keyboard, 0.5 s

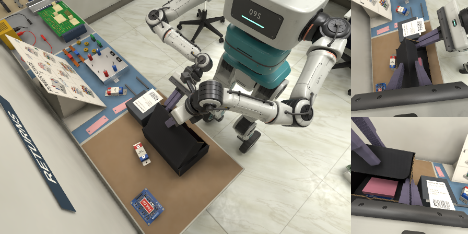R -81 781 467, -65 49 -58, -67 -1 74, 2. L -33 706 387, -41 89 20, 73 20 65, 36. Base. Camera 888, -3 87 49, 100 4 0

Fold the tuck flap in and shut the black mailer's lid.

R> d1 z16 L> x2
